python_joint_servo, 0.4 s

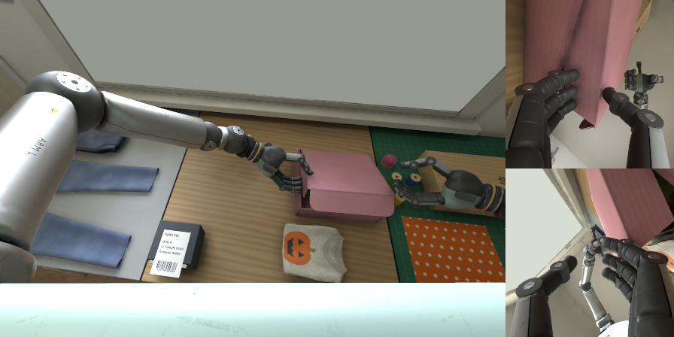R joints 88 103 -127 106 -1 49 -89, 423 -389 200, 51 81 -28, -64 15 -76, 32, tips 0 -26 145, 23 24 146, 0 24 147, -23 24 146. L joints 84 15 -131 83 12 33 -84, 468 -150 118, -27 -87 -42, 30 -49 82, 31, tips 0 26 145, 23 -22 147, 0 -23 146, -23 -24 147. Torso joints 751. Base. Head 0 57. Camera 124 -3 704, 54 0 -84, 0 -100 0
right.servo_j([1.543, 1.791, -2.221, 1.842, -0.010, 0.862, -1.546])
right.gripper.move(0.032)
right.move_thumb(0.000, -0.026, 0.145)
right.move_index(0.023, 0.024, 0.146)
right.move_middle(0.000, 0.024, 0.147)
right.move_ring(-0.023, 0.024, 0.146)
left.servo_j([1.462, 0.255, -2.288, 1.441, 0.214, 0.571, -1.460])
left.gripper.move(0.031)
left.move_thumb(0.000, 0.026, 0.145)
left.move_index(0.023, -0.022, 0.147)
left.move_middle(0.000, -0.023, 0.146)
left.move_ring(-0.023, -0.024, 0.147)
torso.move(0.751)
base.move(0.000, 0.000, 0.000)
head.move(-0.001, 0.999)

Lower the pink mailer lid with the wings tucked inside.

right.servo_j([1.427, 1.900, -1.940, 2.046, -0.294, 0.598, -1.639])
right.move_thumb(0.000, -0.026, 0.146)
right.move_ring(-0.023, 0.023, 0.146)
left.servo_j([1.465, 0.255, -2.287, 1.444, 0.212, 0.570, -1.458])
left.gripper.move(0.030)
left.move_thumb(0.000, 0.025, 0.145)
left.move_middle(0.000, -0.022, 0.146)
left.move_ring(-0.023, -0.023, 0.146)
torso.move(0.749)
